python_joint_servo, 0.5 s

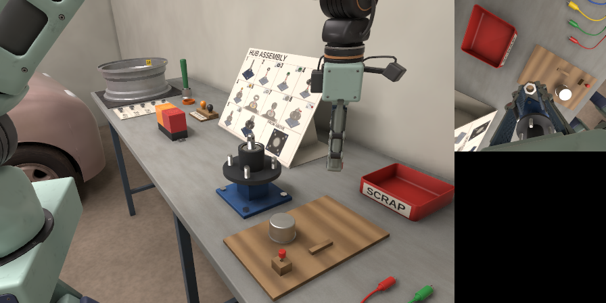R joints 7 39 22 79 -15 64 -133, 601 77 134, 1 0 -100, -48 -88 0, 26. Torso joints 351. Camera 301 -425 415, 16 89 -42, 98 -20 -6
arm.servo_j([0.115, 0.684, 0.390, 1.382, -0.270, 1.121, -2.330])
arm.gripper.move(0.026)
torso.move(0.351)

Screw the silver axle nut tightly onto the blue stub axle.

arm.servo_j([0.129, 0.486, 0.519, 1.499, -0.246, 1.221, -2.711])
arm.gripper.move(0.021)
